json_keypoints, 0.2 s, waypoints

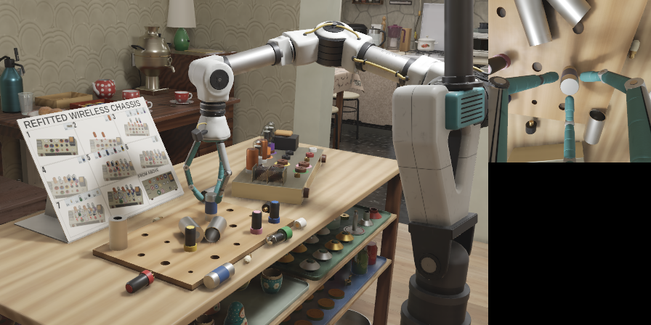R 531 155 77, 0 0 -100, 99 -17 0, 39, tips 0 -26 199, 22 12 200, -23 13 199. Base. Camera -417 1094 548, 64 -71 -28, -74 -68 3
{"arm": {"points": [530.6, 155.5, 196.8, 501.7, 160.4, 76.8, 559.4, 150.4, 76.8], "thumb": [0.0, -25.8, 199.2], "index": [21.7, 12.5, 199.6], "middle": [-22.7, 13.2, 199.5]}, "base": [0.0, 0.0, 0.000]}

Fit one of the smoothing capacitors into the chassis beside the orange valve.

{"arm": {"points": [530.9, 155.6, 194.8, 506.1, 159.9, 74.7, 555.9, 151.2, 74.8], "thumb": [0.0, -21.8, 199.2], "index": [16.7, 9.5, 199.6], "middle": [-18.7, 10.2, 199.5]}}
